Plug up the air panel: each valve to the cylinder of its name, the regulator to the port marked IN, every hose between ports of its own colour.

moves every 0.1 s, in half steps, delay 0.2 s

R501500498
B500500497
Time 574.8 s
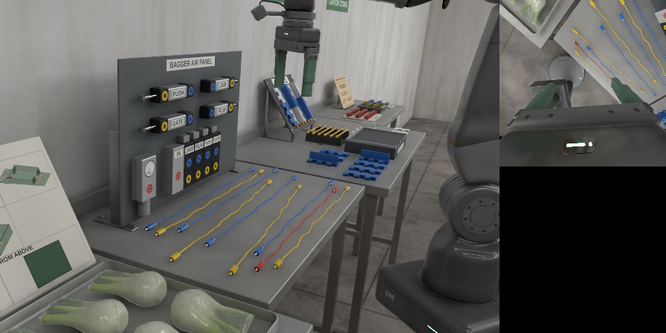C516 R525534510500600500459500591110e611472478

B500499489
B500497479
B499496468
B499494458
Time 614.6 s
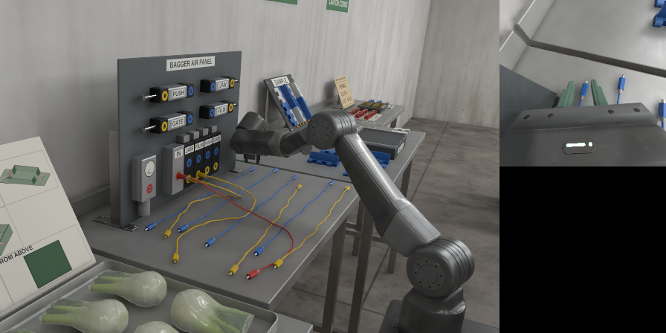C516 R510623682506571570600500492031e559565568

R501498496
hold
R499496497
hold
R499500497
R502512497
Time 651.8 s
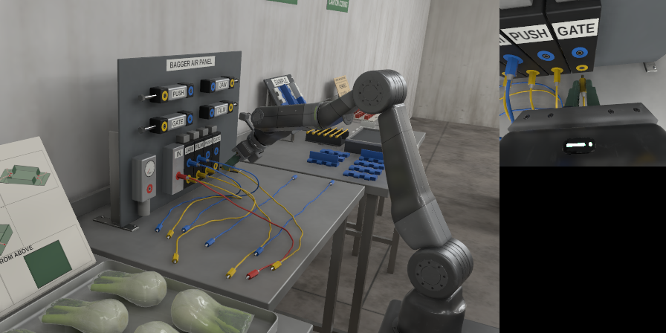C516 R488613624436571530543500590012e579534539

hold
R497498501
R490498505500498500500
R486498507
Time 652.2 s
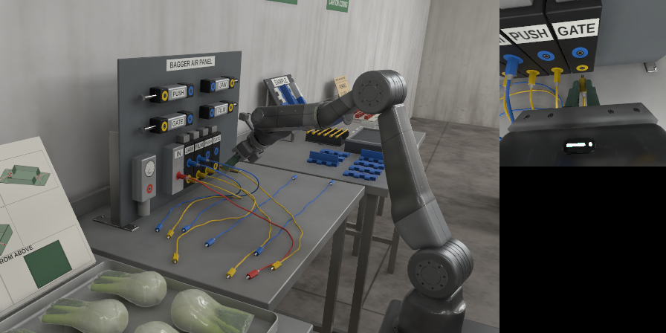C516 R487613624436571530543500590012e579534539

R487498506
R488498504
R485496505501500503500
R483498508
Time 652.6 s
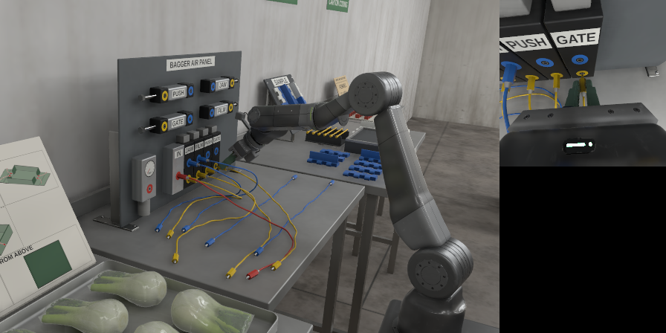C516 R485613626436571530543500591012e577536541

R477498509502500504500
R473498511505500508500
R467500514
R466500516506500509500
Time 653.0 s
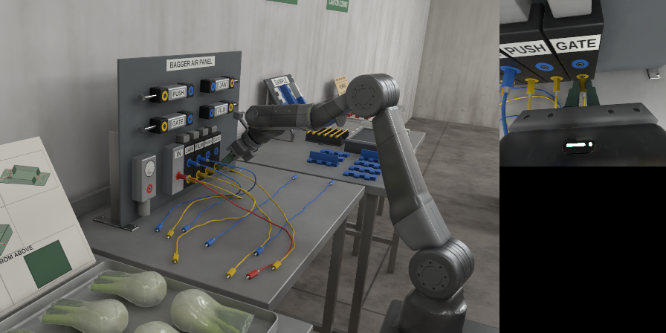C516 R483613626436571529542501591012e576537542

R470500514505500508500
R477500509
R488498504502500504500
R494498501
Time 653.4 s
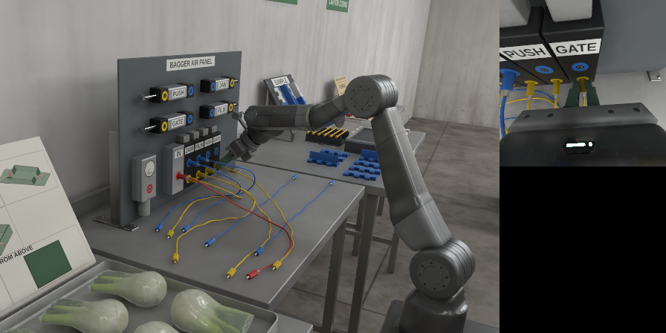C516 R483613627435571529542501591012e575538543

R501496498502500501500
R502496497
hold
R502496497
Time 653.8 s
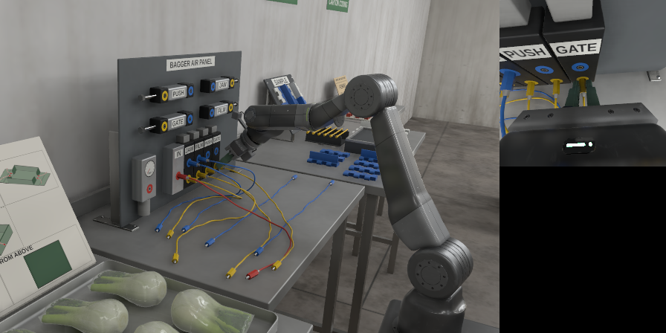C516 R483613627436571529542500591012e575537542

hold
hold
R502496497500500500512
hold
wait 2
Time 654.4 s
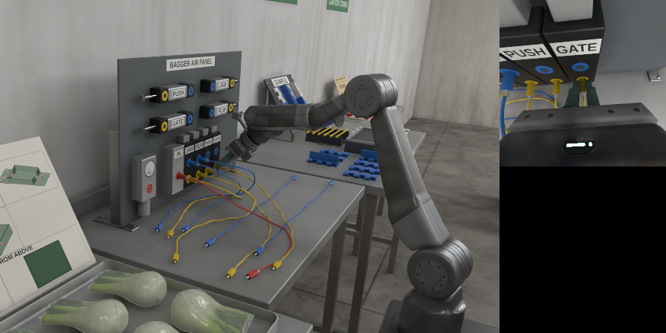C516 R483613627436571530542500591023e576537542

R508494495500504500500
R521482490500512500500
R534468491500522500500
R549464498500530500500
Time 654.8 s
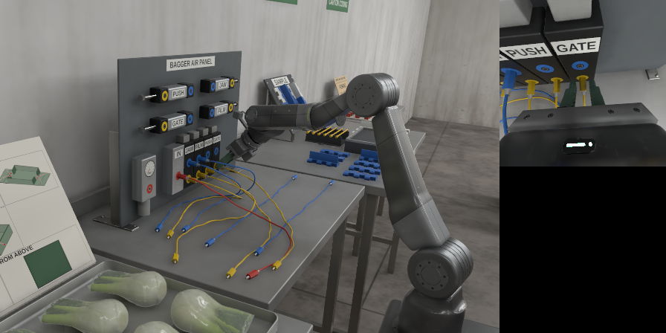C516 R485611626437571532546500589024e577535540

R556468510500534500500
R559472519500534500500
R559480527500536500500
R561486530500536500500
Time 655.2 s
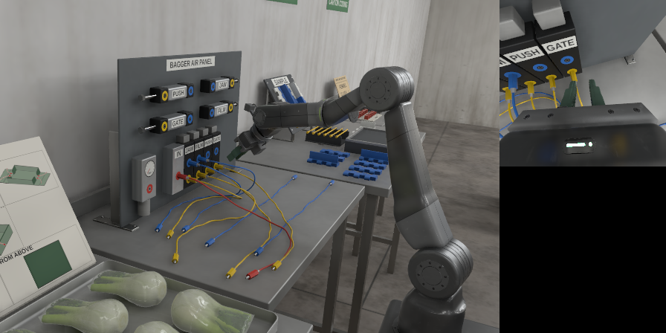C516 R496604628446571546565501576024e583531534

R562492533500536500500
R561494535500538500500
R560498537501538498500
R559500538503536499500
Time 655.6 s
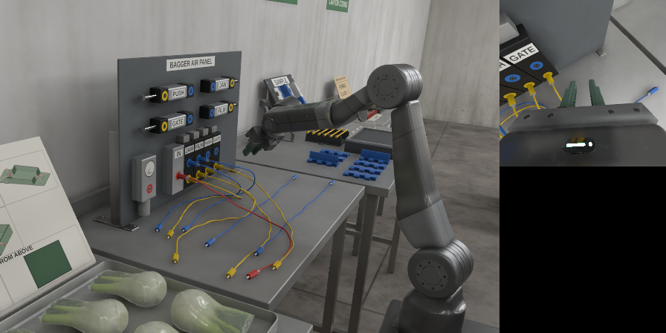C516 R509603635461571558584501555024e586530533

R559504538502536501500
R557506537500536500500
R557510537500536500500
R557512537500536500500
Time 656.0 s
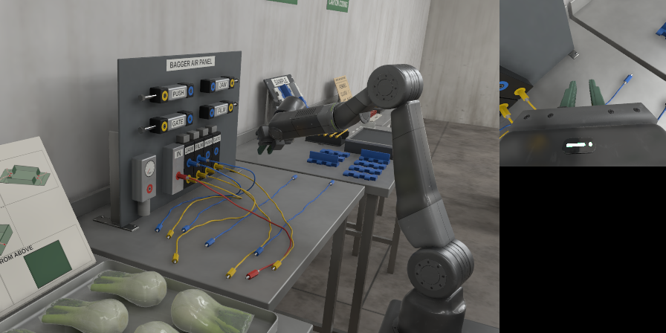C516 R522604644478571567595500531024e587530536

R555514536500536500500
R554516538500536500500
R554522538500536500500
R553526537502536501500
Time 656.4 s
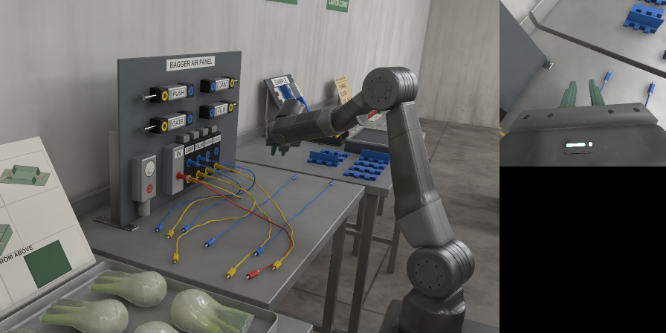C516 R535608653499571570600500500024e585533541

R549530534503536499500
R546534532501536498500
R538540530500536500500
R525542524500532500500
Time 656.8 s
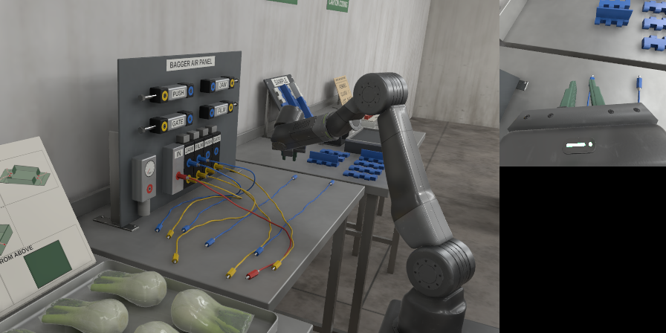C516 R545615661519571568596500473024e581538549

R516538515500524500500
R510528507500518500500
R505514503500510500500
R503504499501504498500
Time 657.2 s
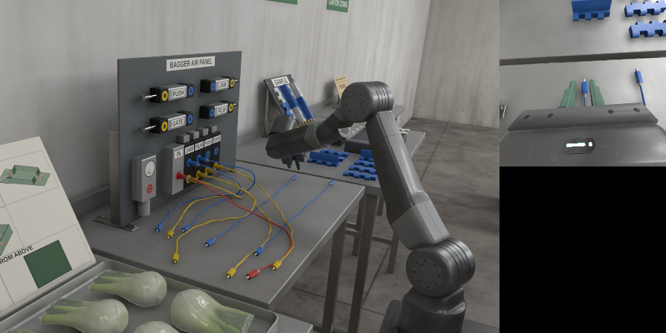C516 R548622664529571564591500458024e576544557

hold
R499498497
hold
R499506497
R501522498500498500500
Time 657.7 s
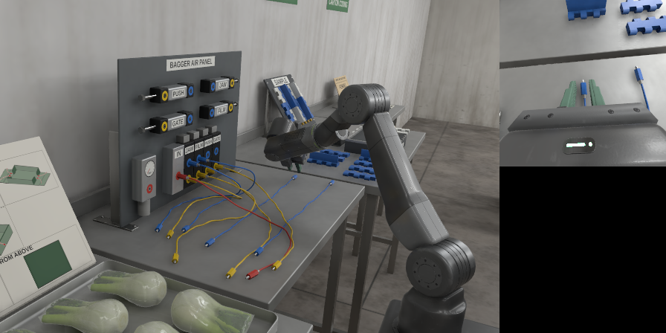C516 R549623665531571564590500456024e575545557

R501530498500496500500
R502528497
R502518497
R501508498
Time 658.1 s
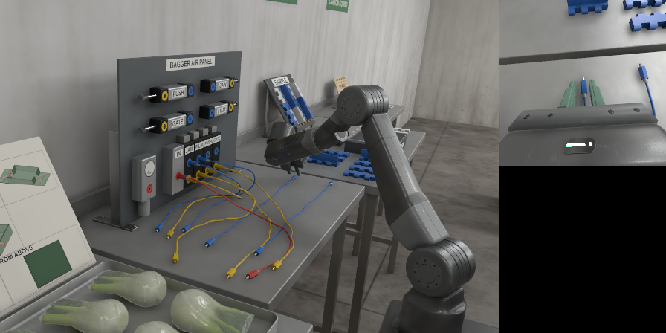C516 R548629665530571564591500458024e575546559

hold
hold
hold
R501498496500500500476
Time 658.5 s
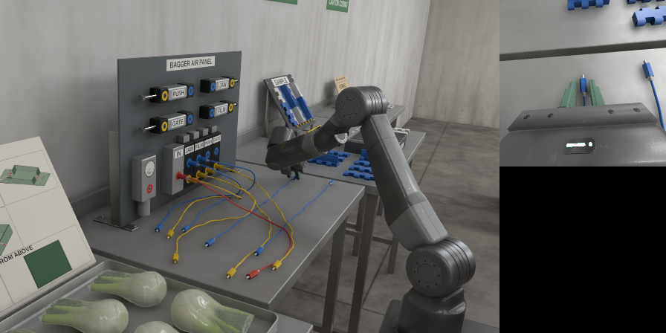C516 R549630665530571564591500458024e574547559

hold
R501498498
hold
hold
hold
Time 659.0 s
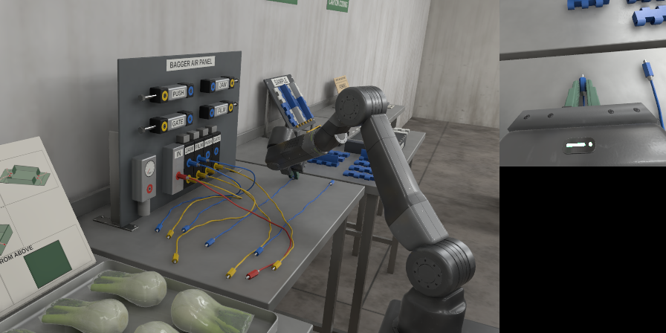C516 R549630665530571564591500458012e574547559

R501484496502496501500
R502462494502488501500
R505440482500478500500
R504428464500470500500
R501424448500466500500
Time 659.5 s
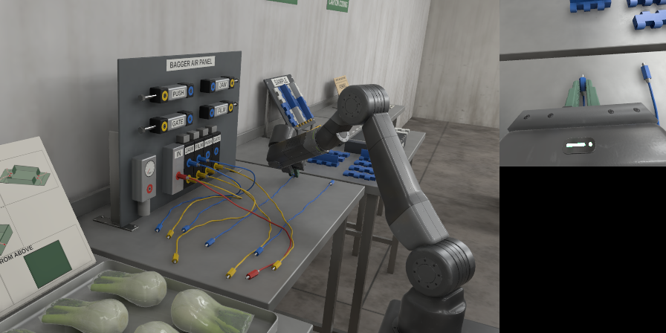C516 R549624663524571567594500466012e579542555

R494426436499462502500
R485432431500462500500
R476438427500462500500
R465446425498462499500
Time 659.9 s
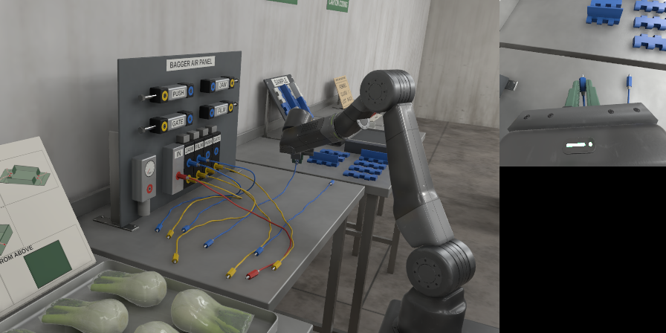C516 R547608651505570571600500493012e590530539

R460452426498462499500
R453460426500462500500
R444466428499462502500
R435472431499462502500
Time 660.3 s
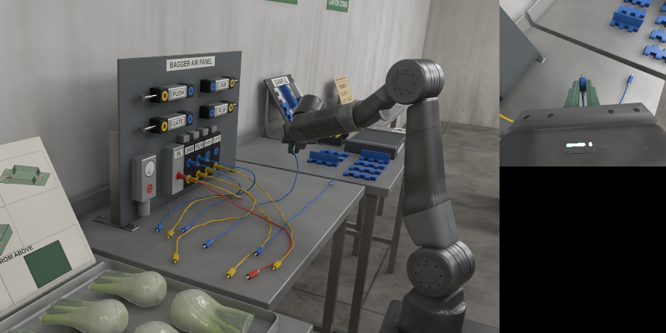C516 R540598637487571570598500518012e599525526

R430478435500462500500
R424486441500462500500
R419492445499460502500
R414500453500460500500
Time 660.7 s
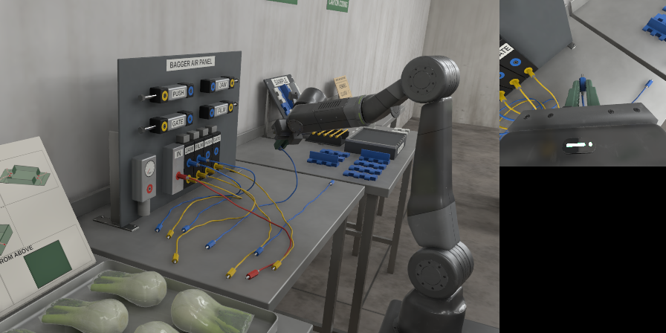C516 R523593621466571562587500549012e601523520

R412506459500462500500
R409512467500462500500
R408518476500462500500
R412520485499462502500
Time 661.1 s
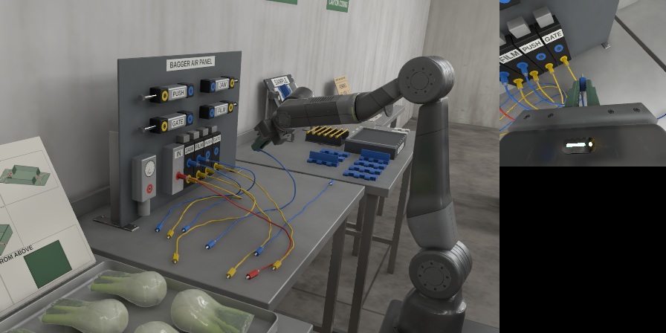C516 R506594613451571551572500569012e595524521

R419522493499464502500
R435520501500470500500
R455516507500478500500
R477508506500488500500
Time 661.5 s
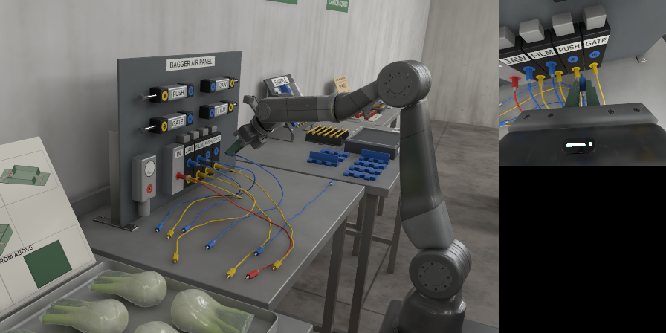C516 R486599611438571534549500587012e585529528

R492502502
R501498498500498500500
hold
hold
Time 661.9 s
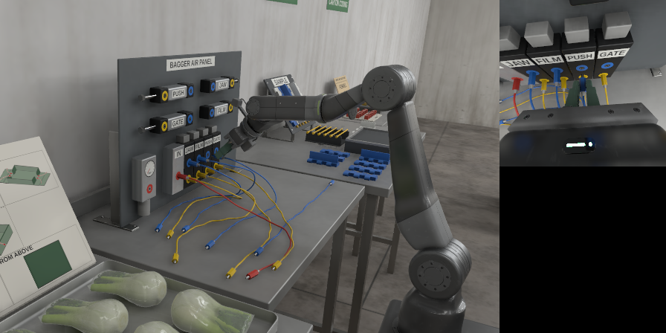C516 R482601612436571531544500590012e582530531

hold
hold
hold
R501500498
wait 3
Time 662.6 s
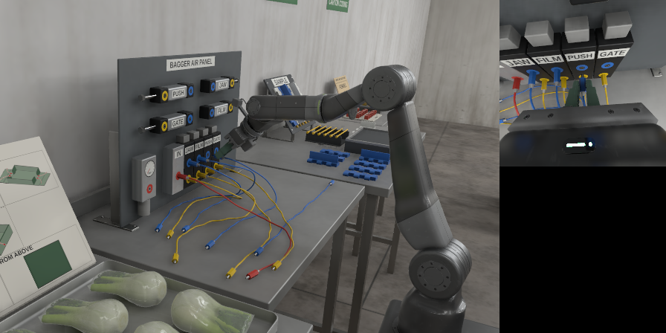C516 R482601612436571530544500590012e582531531

R496498502502498501500
R490498505501498503500
R486500507499498502500
R487498506
R487496506
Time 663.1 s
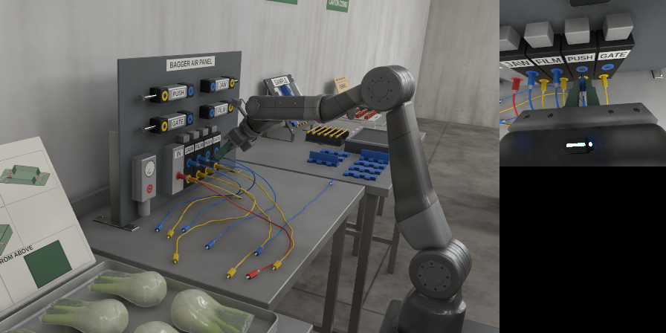C516 R481601613435570530543501590012e581532532

R484496506502500501500
R481498507502500504500
R476500511
R470500514505500508500
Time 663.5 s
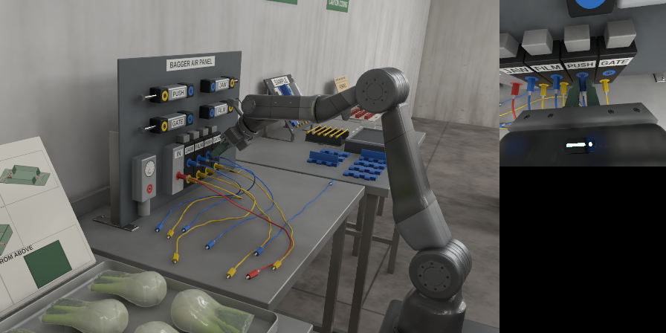C516 R478601614436571529542501591012e578533534

R466500516
R466500516
R470500514
R484500506503500507500
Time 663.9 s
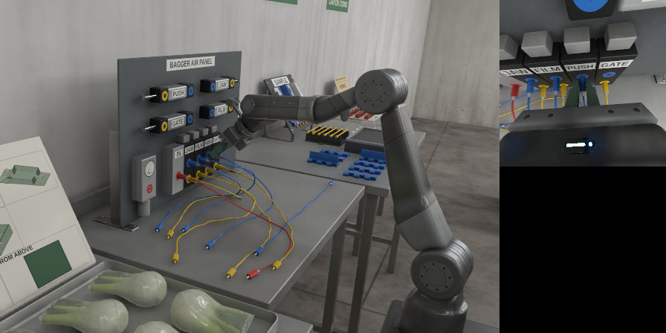C516 R477601615436571529542501591012e577534535

R493498503502500504500
R500498500502500501500
R505498496
hold
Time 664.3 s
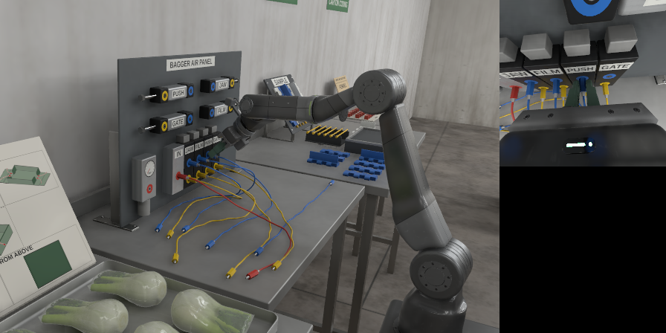C516 R477601615436571529542501591012e578533534

R503498495500500500500
hold
hold
R505498496500500500512
hold
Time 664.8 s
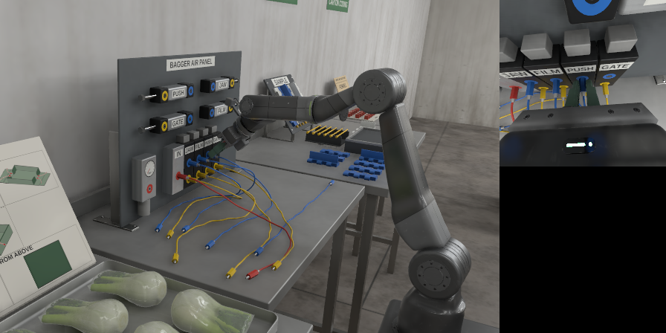C516 R477601615435570530542501591012e578533534

hold
hold
hold
hold
R509490497500502500500
